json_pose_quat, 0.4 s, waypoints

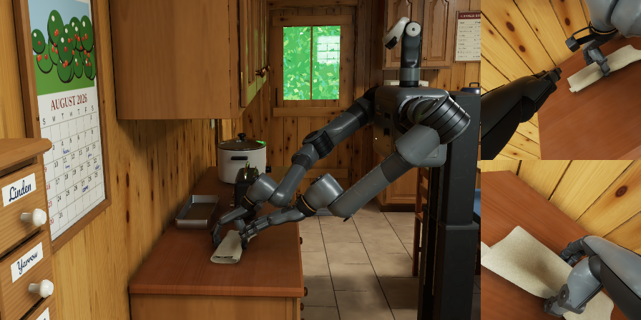R 645 128 919, 1 0 -100, 99 -16 1, 68, tips 16 3 123, 27 87 125, 6 89 124, -16 90 121. L 504 308 992, 12 -16 -98, -98 13 -14, 28, tips 58 -103 74, 33 -143 96, 6 -153 101, -22 -144 97. Base. Camera 607 1682 1519, 0 -98 -20, -100 0 -2
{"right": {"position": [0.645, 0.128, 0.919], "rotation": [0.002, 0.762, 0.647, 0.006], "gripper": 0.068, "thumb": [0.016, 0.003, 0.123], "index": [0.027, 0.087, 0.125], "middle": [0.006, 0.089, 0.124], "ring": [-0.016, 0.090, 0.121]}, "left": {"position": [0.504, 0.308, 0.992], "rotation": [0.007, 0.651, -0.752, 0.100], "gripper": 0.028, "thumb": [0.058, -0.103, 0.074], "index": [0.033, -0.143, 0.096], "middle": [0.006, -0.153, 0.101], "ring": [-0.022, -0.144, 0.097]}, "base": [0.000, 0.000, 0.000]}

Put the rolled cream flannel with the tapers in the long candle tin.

{"right": {"position": [0.648, 0.127, 0.917], "rotation": [0.004, 0.763, 0.647, 0.006], "gripper": 0.050, "thumb": [0.017, 0.008, 0.124], "index": [0.027, 0.080, 0.125], "middle": [0.006, 0.082, 0.125], "ring": [-0.016, 0.082, 0.121]}, "left": {"position": [0.505, 0.308, 0.991], "rotation": [0.007, 0.651, -0.752, 0.099], "gripper": 0.029}}
